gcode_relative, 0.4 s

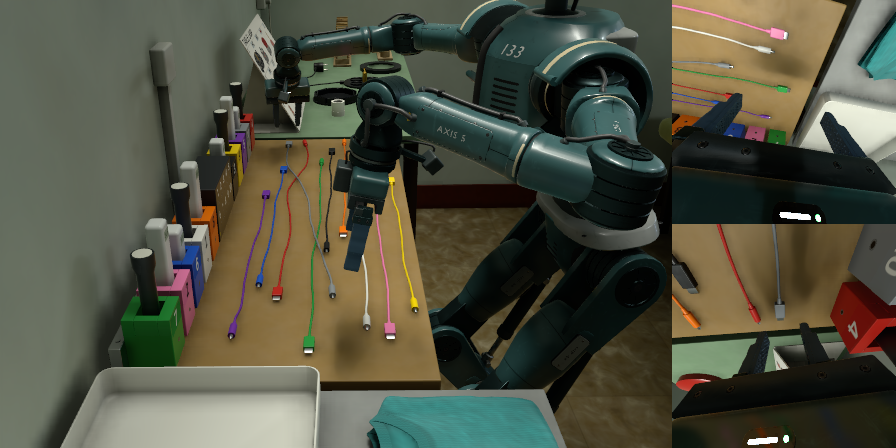R 483 -600 72, 3 -33 -94, 100 8 1, 44. L 428 328 180, 21 -3 -98, 14 99 0, 110. Base. Camera 541 1215 638, -9 -90 -43, -99 11 -2

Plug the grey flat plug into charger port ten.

T1 G91 G1 X1.4 Y-8.6 Z-5.0 A0.0 B0.0 C-2.5 S43.7
